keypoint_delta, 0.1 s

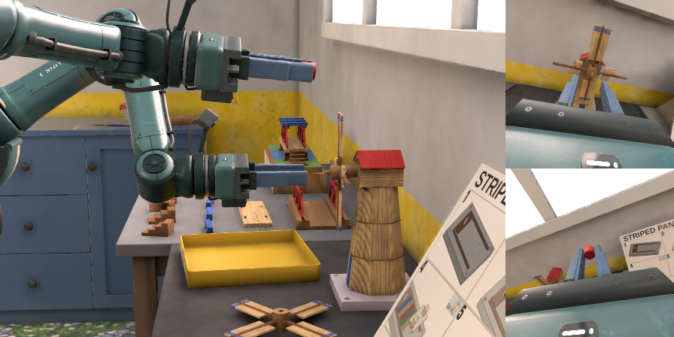R 56 61 911, 99 11 4, 2 11 -99, 19. L 64 230 1134, 100 0 3, 3 0 -100, 41. Camera 420, 0 19 98, 100 1 0

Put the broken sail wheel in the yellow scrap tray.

R500500500501503481500499519 L504499500500502499501502499
